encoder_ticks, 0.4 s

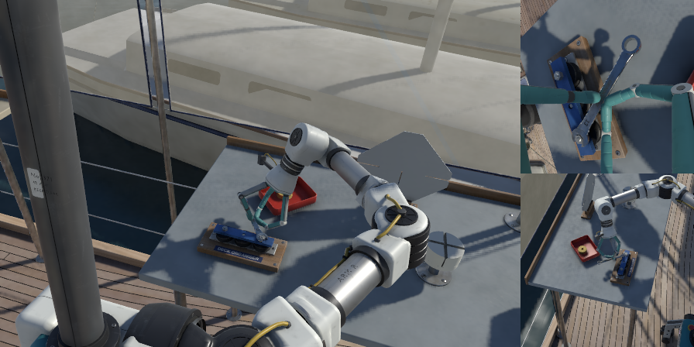R joints 101 36 -101 71 -56 83 -92, 596 -61 26, -27 39 -88, 49 -73 -47, 4, tips 0 -17 167, 4 0 166, -4 1 166. Torso joints 244. Camera -216 -291 855, 77 20 -61, 28 -96 4
3203,2452,901,2859,1410,2994,1000,4,0,-17,167,4,0,166,-4,1,166,244

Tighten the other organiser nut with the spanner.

3210,2535,900,2941,1390,2897,1187,8,0,-1,157,-14,-8,154,13,-7,155,244
